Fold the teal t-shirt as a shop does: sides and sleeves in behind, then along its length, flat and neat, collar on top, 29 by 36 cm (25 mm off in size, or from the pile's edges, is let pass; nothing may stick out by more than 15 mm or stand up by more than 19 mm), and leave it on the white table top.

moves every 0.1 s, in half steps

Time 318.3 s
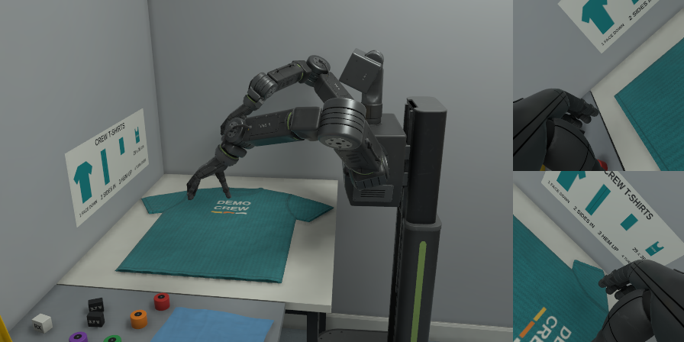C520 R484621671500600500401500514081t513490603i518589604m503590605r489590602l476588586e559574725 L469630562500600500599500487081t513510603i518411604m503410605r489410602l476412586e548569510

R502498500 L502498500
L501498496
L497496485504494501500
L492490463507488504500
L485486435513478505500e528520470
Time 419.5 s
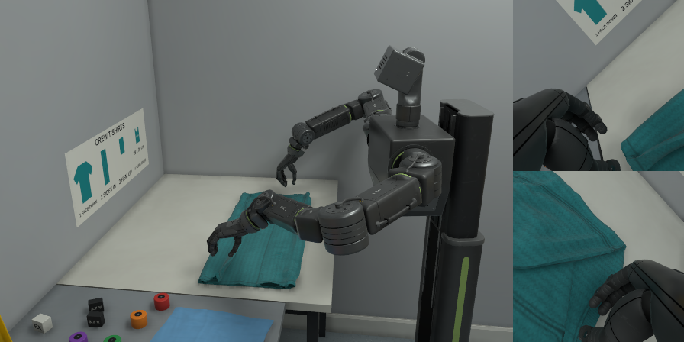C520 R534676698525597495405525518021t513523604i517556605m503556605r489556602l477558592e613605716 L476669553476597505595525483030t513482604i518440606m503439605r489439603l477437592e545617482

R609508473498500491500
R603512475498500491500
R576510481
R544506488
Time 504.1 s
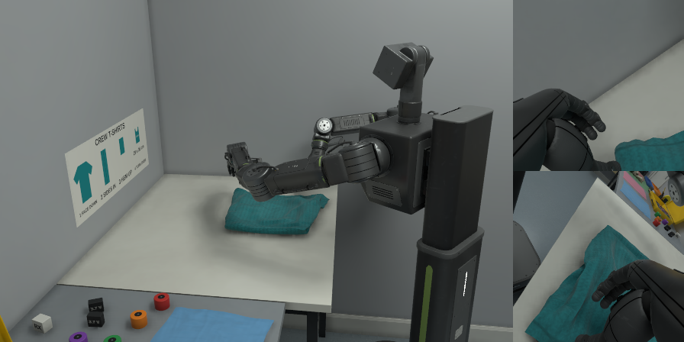C520 R559672692501600504459504409039t513513604i518565605m504565605r489566602l477568592e639620711 L484673703498597523510523403034t513484604i518437605m503437605r490437602l477435592e505636599

R522542510495510503500 L502540519494494501500
R521546507495512503500 L502544517492494500500
R519548507495510503500 L503548515492494500500
R515550506495508503500 L503548511492496500500
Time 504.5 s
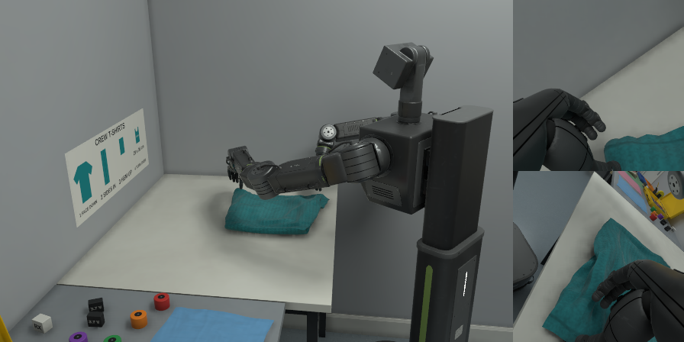C520 R563680694500600501453501412040t513513604i518565605m504565605r489566602l477568592e644624711 L484680706498598518513519403034t513484604i518437605m503437605r490437602l477435592e509637604

R512550503495504503500 L504548509
R508548502 L503544505496498501500
R506542499498502501500 L501540502
R504534499498500501500 L502530500498500500500
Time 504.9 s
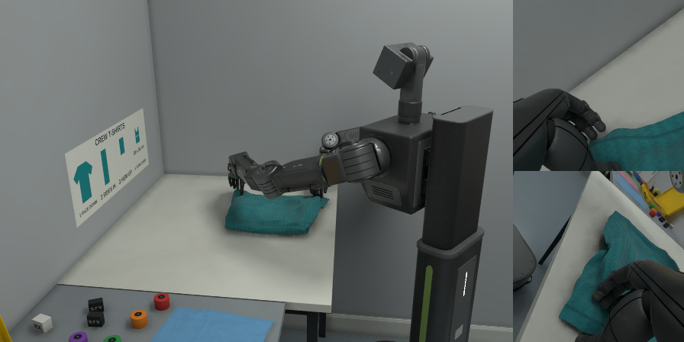C520 R564688695499600498452498412040t513513604i518565605m504566605r489566602l477568592e645628710 L484687708498599516514516402034t513484604i518437605m503437605r490437602l477435592e513638609

R502526499498500501500 L502522499498500500500
L502512499
hold
hold
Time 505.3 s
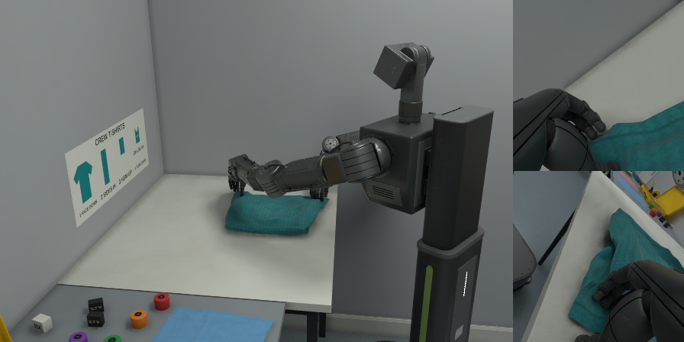C520 R564691695498600497452497412039t513513604i518565605m504565605r489566602l477568592e645630710 L484689708498599515514515402034t512484604i518437605m503437605r490437602l477435592e515639611

hold
Lt501501501
hold
Rm499501501
Rt500504500i500497500m500498501r500497500l500497500 Lt500498500i500503500m500503500r500503500l500504500
Rt500505500i500495500m500496500r500495500l500495500 Lt500495500i500505500m500505500r500505500l500506500
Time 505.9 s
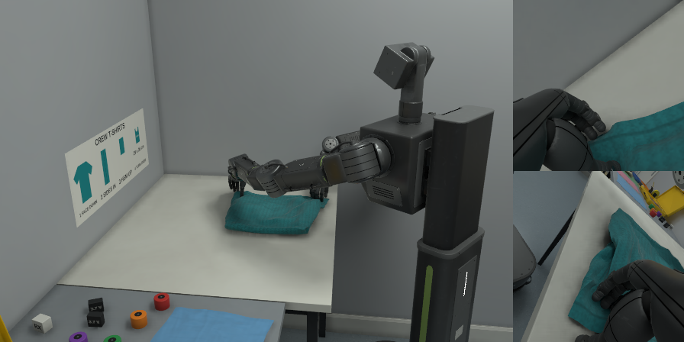C520 R564691695498600497452497412039t513513604i518565605m503565605r489566602l477568592e645630710 L484689708498599514514514402034t513483605i518437605m503437605r490437602l477435592e515638611

Rt500505500m500495500
Rt500504500i500496500m500495500r500495500l500495500 Lt500495500i500505500m500505500r500505500l500505500
Rt500504500i500496500m500496500r500495500l500495500 Lt500496500i500505500m500505500r500505500l500505500
Rt500504500i500496500m500496500r500495500l500495500 Lt500496500m500505500r500505500l500505500
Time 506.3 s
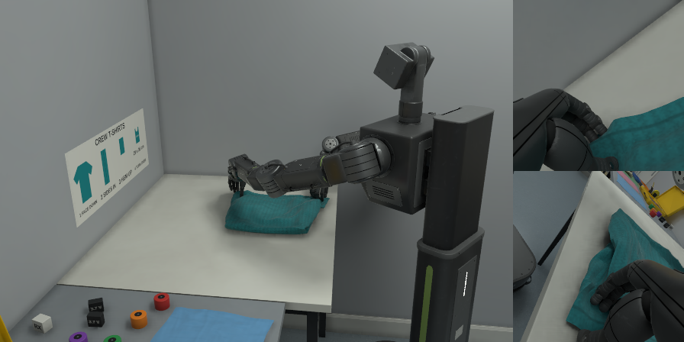C520 R564691695498600497452497412028t513519604i518559605m503560605r489560602l477561592e645630710 L484690708498599514514514402022t512479604i518444605m503444605r490443602l476443592e515639611

Rt500504500i500496500m500496500r500495500l500495500 Lt500496500i500505500m500505500r500505500l500505500
Rt500504500i500496500m500496500r500495500l500495500 Lt500496500i500505500m500505500r500505500l500505500
Rt500504500i500496500m500496500r500495500l500495500 Lt501496500i500505500m500505500r500505500l500505500
Rt500504500i500496500m500496501r500495500l500495500 Lt501495500i500505500m500505500r500505500l501505500
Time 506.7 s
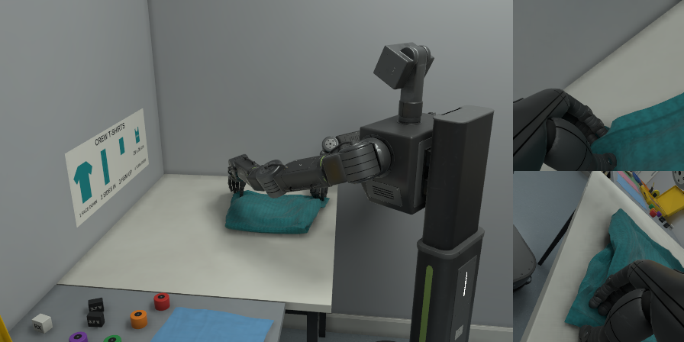C520 R564691695498600497452497412020t513523605i518555605m503556605r489555602l477556592e645630710 L484690708498599514514514402014t512475604i518449605m503449605r490449602l476448592e515639611

Rt500505500i500495500m500496501r500495500l500494500 Lt501495500i500505500m500506500r500505500l501505500
Rt500505500i500495500m500496501r500495500l500494500 Lt500495500i500505500m500506500r500505500l500505500
Rt500505500i500495500m500495500r500495500l500494500 Lt500495500i500506500m500506500r500505500l500505500
Rt500505500i500495500m500495500r500494500l501494500 Lt500494499i500506499m500506499r500505500l500505500
